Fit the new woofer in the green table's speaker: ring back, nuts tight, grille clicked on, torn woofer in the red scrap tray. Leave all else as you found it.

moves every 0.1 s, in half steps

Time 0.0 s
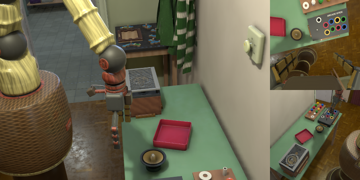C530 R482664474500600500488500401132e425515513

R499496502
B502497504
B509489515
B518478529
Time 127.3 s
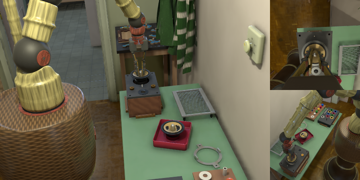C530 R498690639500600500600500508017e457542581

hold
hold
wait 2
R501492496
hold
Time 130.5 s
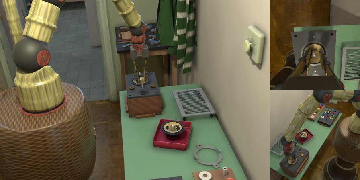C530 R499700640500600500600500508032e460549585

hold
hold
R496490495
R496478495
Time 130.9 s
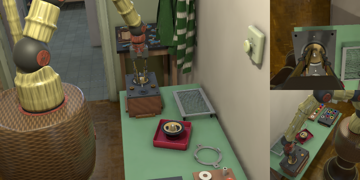C530 R498700639500600500600500508032e459549584

R498458496
R501438498
R508438484500498500540
R522456457499496502540
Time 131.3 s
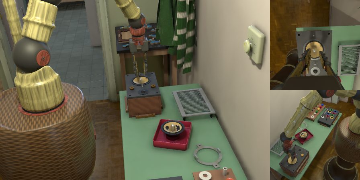C530 R499689638501600500600499509032e457542581

R536478428499496502540
R548492410500496500540
R552498397500494500540
R552502393500494500540
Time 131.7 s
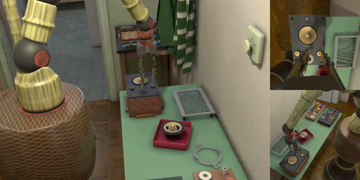C530 R510688620500600501599500512051e462538572

R554500394498494499540
R554500394498494499540
R556500395498492499540
R555502393498494499540
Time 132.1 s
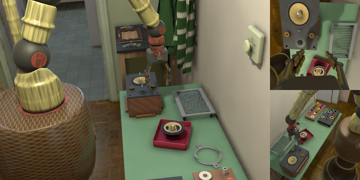C530 R521689599500600500599500517086e469537561

R555506393498494499540
R556506395498494499540
R556512395498494499533
R554516394498494499500
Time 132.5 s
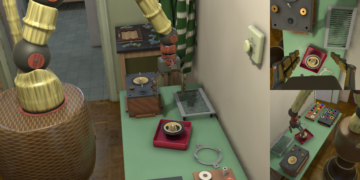C530 R533692579500600500598500521121e477537550

R553524396498494499500
R552528397498494499500
R553532399499494497500
R553534399499494497500
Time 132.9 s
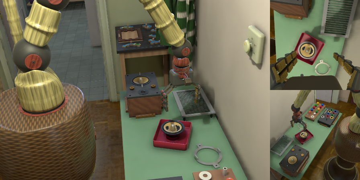C530 R544698558500600501597500525132e485542540

R552538400498494499500
R550544401498494499500
R550546404498494499500
R550546404499494497500
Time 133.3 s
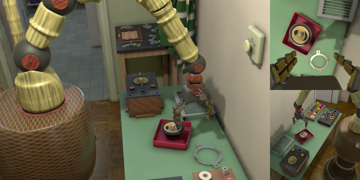C530 R555707539499600500596501530132e494550529

R551546406499494497500
R550548408499494497500
R540552423498494499500
R529558442
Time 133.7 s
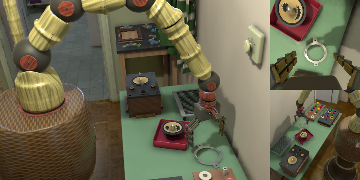C530 R564718522499600501594501534132e502561519

R517554468
R507542486
R501524498
hold
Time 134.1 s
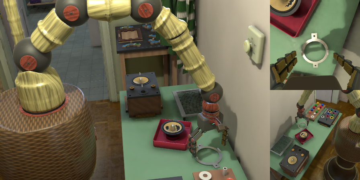C530 R566726519500600500594500534132e505569516

hold
hold
R498498499
hold
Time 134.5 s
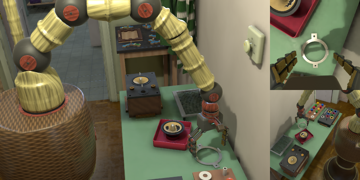C530 R566726519500600500594500534132e505570516

hold
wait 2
R496496502
hold
R498498503
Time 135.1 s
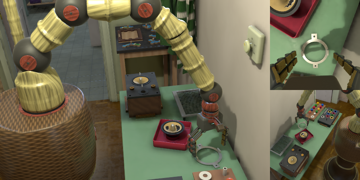C530 R565726520500600500594500534132e505570517

hold
hold
R498496499
hold
R498502499
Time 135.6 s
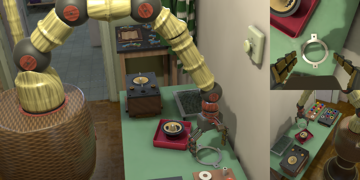C530 R566726520500600500594500534132e505570517

R498512499
R497522501
R497528501
R497524501
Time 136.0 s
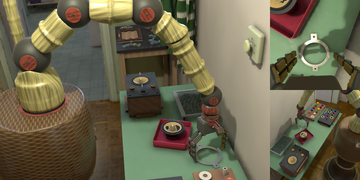C530 R566731520500600500594500534132e507573517

R498518499
hold
R498500499
hold
R496498499500500500479
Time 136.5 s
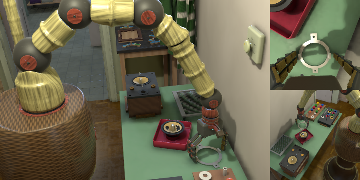C530 R566733520500600500594500534132e507576517

hold
hold
hold
hold
hold
